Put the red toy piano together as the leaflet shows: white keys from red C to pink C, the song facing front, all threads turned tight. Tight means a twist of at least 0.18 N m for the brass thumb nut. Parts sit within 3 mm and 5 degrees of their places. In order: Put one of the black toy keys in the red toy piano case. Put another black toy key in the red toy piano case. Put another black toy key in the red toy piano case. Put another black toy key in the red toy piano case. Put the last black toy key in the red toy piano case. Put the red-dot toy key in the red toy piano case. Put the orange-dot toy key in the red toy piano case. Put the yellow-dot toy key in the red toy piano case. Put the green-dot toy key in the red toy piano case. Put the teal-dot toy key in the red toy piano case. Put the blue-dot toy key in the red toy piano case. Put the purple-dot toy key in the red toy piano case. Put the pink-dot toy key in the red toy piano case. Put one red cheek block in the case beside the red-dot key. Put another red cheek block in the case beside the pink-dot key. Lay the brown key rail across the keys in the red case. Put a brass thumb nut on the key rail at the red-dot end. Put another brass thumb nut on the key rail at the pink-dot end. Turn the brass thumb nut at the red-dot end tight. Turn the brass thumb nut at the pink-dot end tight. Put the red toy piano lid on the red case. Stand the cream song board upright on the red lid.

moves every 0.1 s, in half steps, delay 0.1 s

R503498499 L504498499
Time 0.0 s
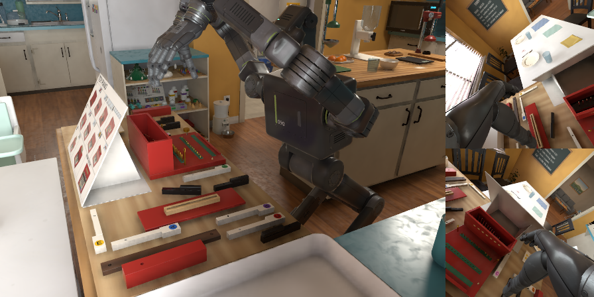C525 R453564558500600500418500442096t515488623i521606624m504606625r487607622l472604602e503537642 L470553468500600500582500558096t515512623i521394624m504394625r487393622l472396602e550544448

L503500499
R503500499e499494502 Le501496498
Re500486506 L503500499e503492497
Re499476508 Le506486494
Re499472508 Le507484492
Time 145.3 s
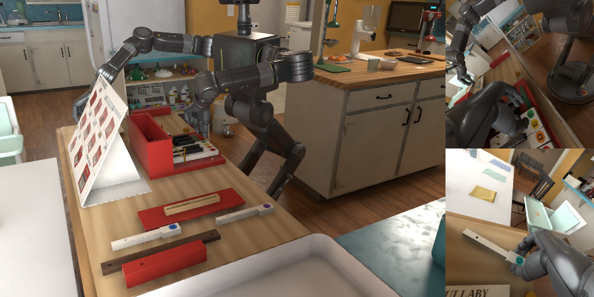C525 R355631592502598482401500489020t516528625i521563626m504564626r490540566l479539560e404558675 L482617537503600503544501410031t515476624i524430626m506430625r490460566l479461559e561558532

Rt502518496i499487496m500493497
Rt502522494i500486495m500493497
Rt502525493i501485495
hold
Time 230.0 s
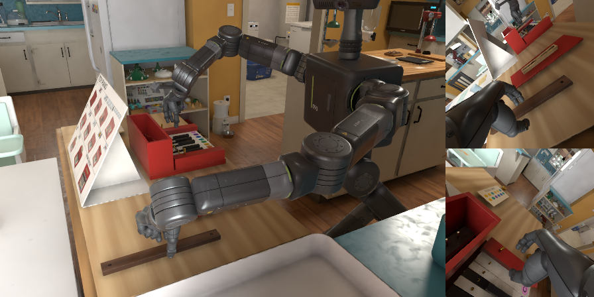C525 R453616558502600502448499585043t515517624i523576626m506576625r490540566l479539560e506548601 L472627398496600509545509411037t515479624i524428625m506427625r490460566l479461560e551577402

hold
hold
R501498502
hold
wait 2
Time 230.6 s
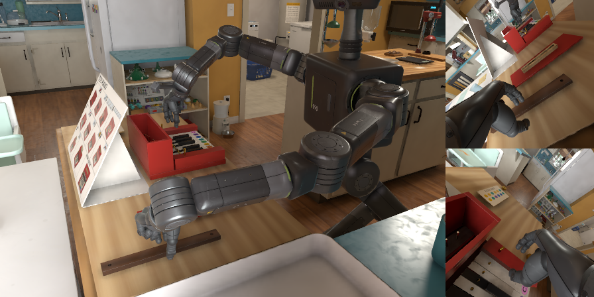C525 R453616558502600502448499586043t515517624i523576626m506576625r490540566l479539560e506548601 L472627398496600508545509411037t515479624i524428625m506427625r490460566l479461560e551577402

R503498503 L502496506
hold
hold
hold
Lt501490500i497488500m498489500
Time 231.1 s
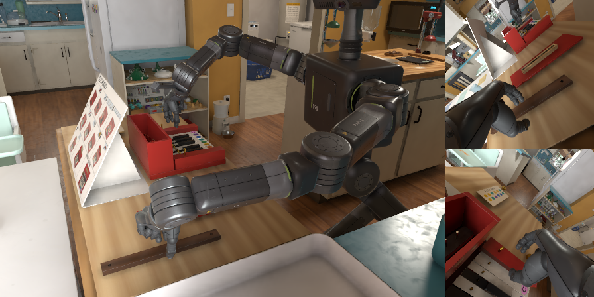C525 R453616558502600502448499586043t515517624i523576626m506576625r490540566l479539560e506548601 L472626398496600508545508411037t515479624i524428625m506427625r490460566l479461560e551577402

Lt502478499i497482501m498486501
Lm498486500
Lm499491500
Li500498499
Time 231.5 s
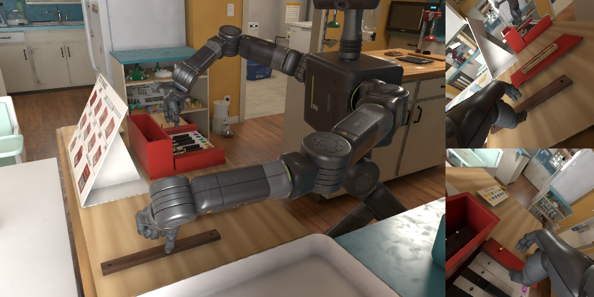C525 R453616558502600502448499586043t515517624i523576626m506576625r490540566l479539560e506548601 L472626398496600508545509411033t517460624i521410626m504412626r490460566l479461560e551577402

hold
hold
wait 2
L501512504501500502500
L501526507
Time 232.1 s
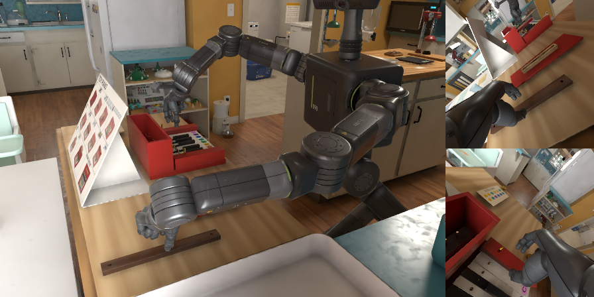C525 R453616558502600502448499586043t515517624i523576626m506576625r490540566l479539560e506548601 L472627398496600508545509411033t517457623i521409625m504409626r490460566l479461560e551577402

L501534507
L501528504
L501516502
hold
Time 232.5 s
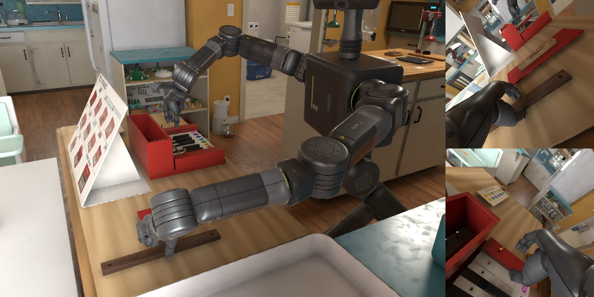C525 R453616558502600502448499586043t515517624i523576626m506576625r490540566l479539560e506548601 L471633399496600508545510411033t517457623i521409625m504409626r490460566l479461560e551580403

L503502503
Lt499500499
Lt499499497
Lt502490495i500509500m500508499
Lt503484492
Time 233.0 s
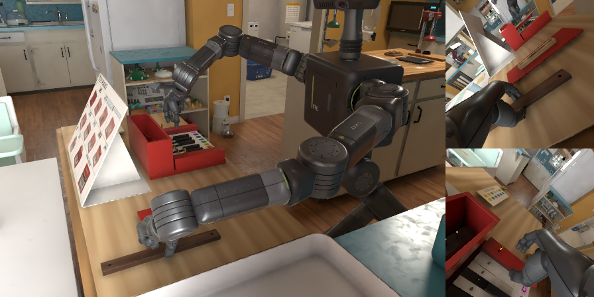C525 R453616558502600502448499585043t515517624i523576626m506576625r490540566l479539560e506548601 L472633399496600508545509411032t517457622i521409625m504409626r490460566l479461560e550580403

Lm500506500
Li500510500m500507500
Li500515500m500511499
Lm500513499
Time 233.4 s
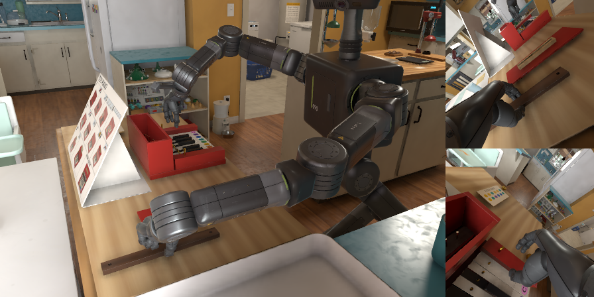C525 R453616558502600502448499586043t515517624i523576626m506576625r490540566l479539560e506548601 L471634399496600508545509411023t518451619i521413625m504413626r490460566l479461560e550581403

Li500513500
Lt501487494i500511500m500509499
Lt500486493
hold
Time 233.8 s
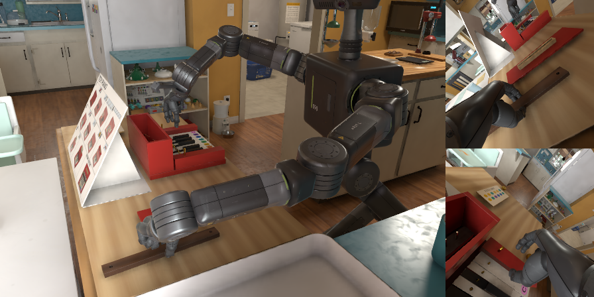C525 R453616558502600502448499586043t515517624i523576626m506576625r490540566l479539560e506548601 L471633399496600508545509411022t519453621i521416626m504417626r490460566l479461560e550581403

hold
R501480502 L505478506
R503462503 L510458512
R504456502 L518432524500498500500
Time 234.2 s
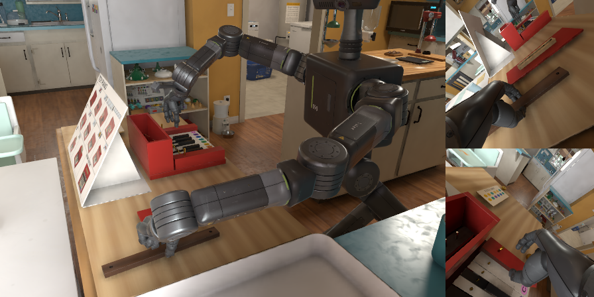C525 R453615558502600502448499586043t515517624i523576626m506576625r490540566l479539560e506548601 L472633399496600508545509411022t519453621i521416626m504417626r490460566l479461560e551580403

R504468502 L525418536e552466459
R501482502e503488497 L529406544500498500500
L527408545500498500500
L524406545
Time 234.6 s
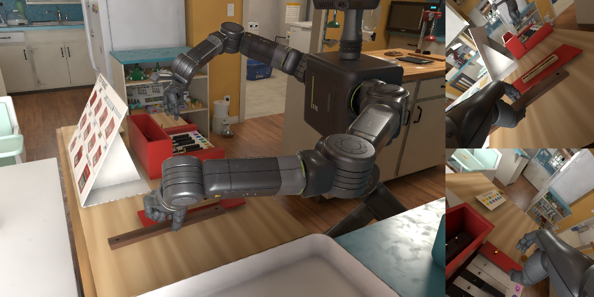C525 R453609558502600502448499586043t515517624i523576626m506576625r490540566l479539560e507545601 L476618405496600508546509412022t519453621i521416626m504417626r490460566l479461560e561574395

L522410542
R501498502 L517430533
L513452525
L507476515
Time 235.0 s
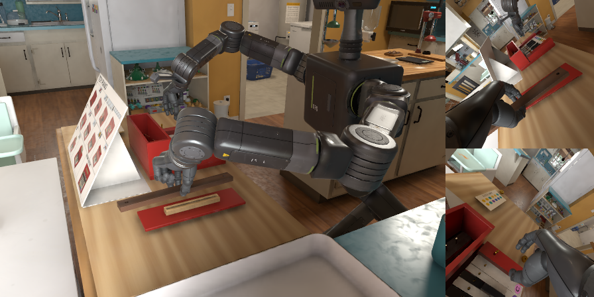C525 R453609558502600502448499586043t515517624i523576626m506576625r490540566l479539560e507544601 L480601413496600508547509412022t519453621i521416626m504417626r490460566l479461560e565568392

hold
hold
hold
hold
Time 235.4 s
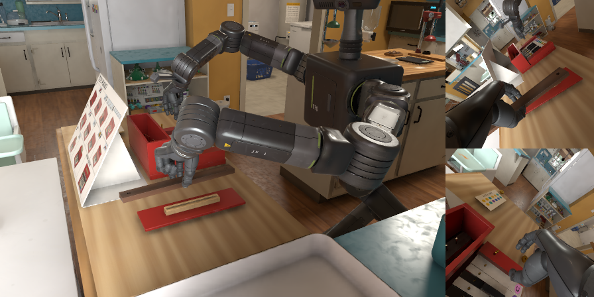C525 R453609558502600502448499586043t515517624i523576626m506576625r490540566l479539560e507544601 L480598415496600508547509412022t519453621i521416626m504417626r490460566l479461560e566568391

L504496502500498500500
B500496502
B500490505
B500482510
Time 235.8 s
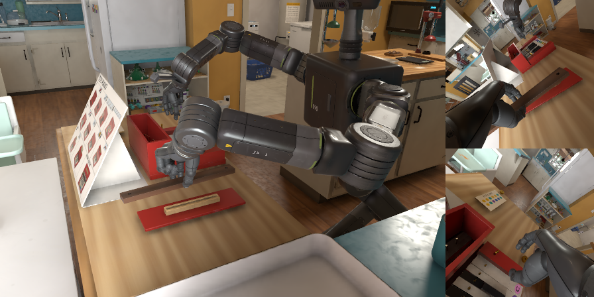C525 R453609558502600503448499585043t515517624i523576626m506576625r490540566l479539560e507544601 L481598414496600508548509413022t519453621i521416626m504417626r490460566l479461560e566568391

B501474513
L499496508 B501467517
B501460520
B501454524
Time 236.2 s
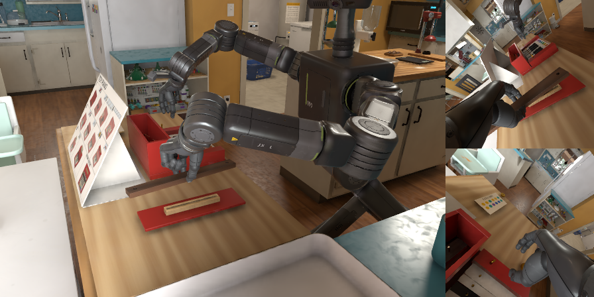C525 R448609564502600502444499583043t515517624i523576626m506576625r490540566l479539560e501544608 L482598422495600508552509415022t519453621i521416626m504417626r490460566l479461560e568568401

B501448527
B502445529
B502441531
B503436534
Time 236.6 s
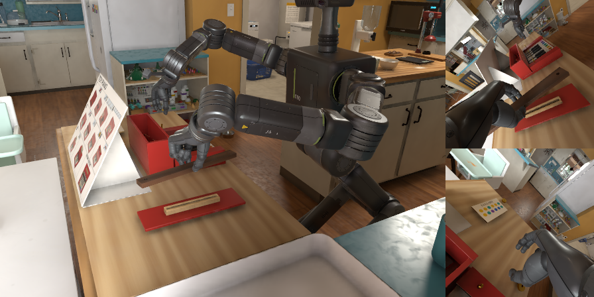C525 R439609573501600502438499578043t515517624i523576626m506576625r490540566l479539560e489544621 L485598434495600507558509419022t519453621i521416626m504417626r490460566l479461560e572568419

B503433535
B503431536
B502430536
B502429537
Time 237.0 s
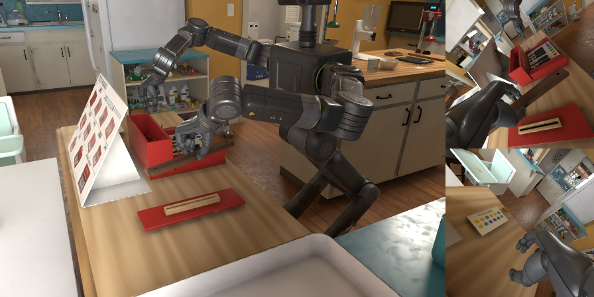C525 R426609584501600503430499571043t515517624i523576626m506576625r490540566l479539560e471544636 L486598451494600507567509426022t519453621i521416626m504417626r490460566l479461560e574568444

B503430537
B503431536
B503432535
B502435534
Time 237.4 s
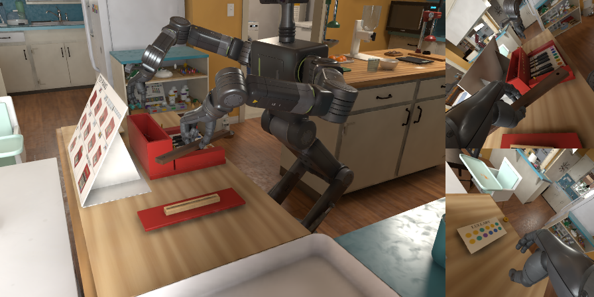C525 R411609593501600503422499563043t515517624i523576626m506576625r490540566l479539560e450544650 L486598467493600506574509434022t519453621i521416626m504417626r490460566l479461560e574568471

B502438533
B502443530
B502447528
B501454524
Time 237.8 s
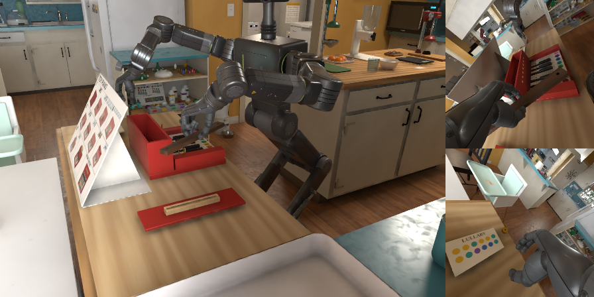C525 R398609601501600503417499555043t515517624i523576626m506576625r490540566l479539560e430544661 L484598482493600505580509441022t519453621i521416626m504417626r490460566l479461560e572568495

B501459521
B501466518
B501473515
B500480510
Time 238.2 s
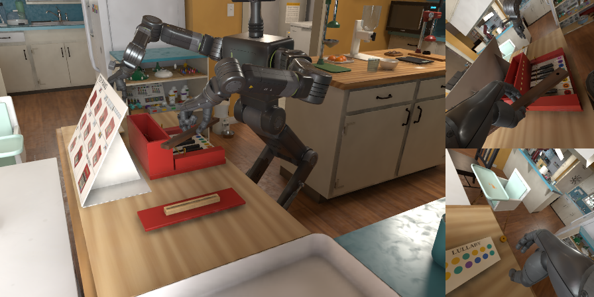C525 R389609604501600503413499550043t515517624i523576626m506576625r490540566l479539560e417544667 L482598491493600505584509446022t519453621i521416626m504417626r490460566l479461560e569568510

R504496499500500500500 B500488506
B500495503
hold
hold
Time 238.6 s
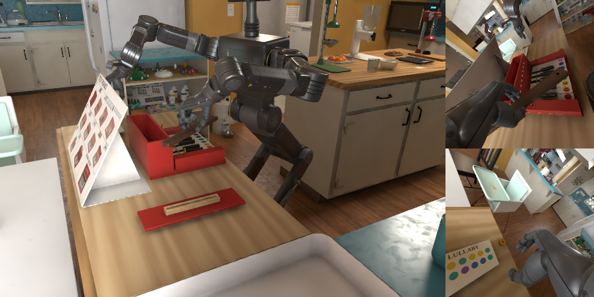C525 R386609605501600503413499549043t515517624i523576626m506576625r490540566l479539560e412544669 L481598494492600505585509448022t519453621i521416626m504417626r490460566l479461560e568568516

hold
hold
hold
R507488495500494500500 L500492512500488500500
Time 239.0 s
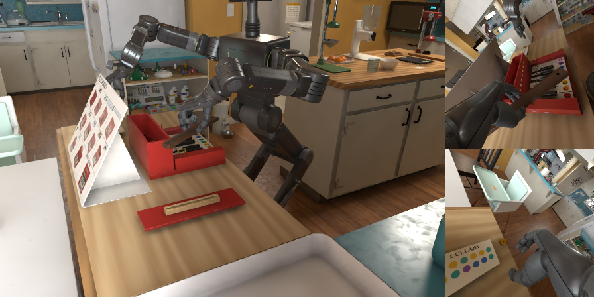C525 R387609605501600503413499549043t515517624i523576626m506576625r490540566l479539560e412544669 L482598493492600505585509448022t519453621i521416626m504417626r490460566l479461560e568568515

R519478482500488500500 L500492522500476500500
R536476461498474500500 L497506543498462500500
R552484446498460500500 L489526563498454500500
R561490432498450500500e509490470 L476540581500448500500
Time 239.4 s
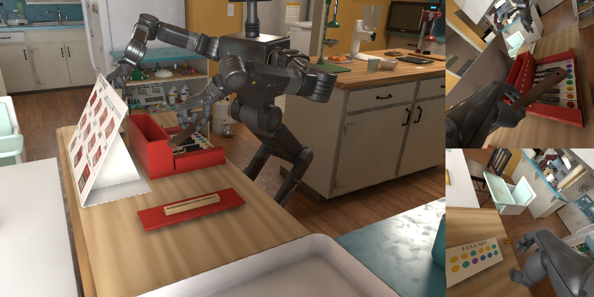C525 R391606599500600502407500537043t515517624i523576626m506576625r490540566l479539560e413543667 L481599499492600503593508465022t519453621i521416626m504417626r490460566l479461560e574568516

R564490424498448500500e512490461 L462540588500446502500
R563488420498448500500e513490459 L451536592500446502500
R563486420498448498500e514492461 L442528589500446502500
R562480422498448498500e515490461 L437518582500448500500
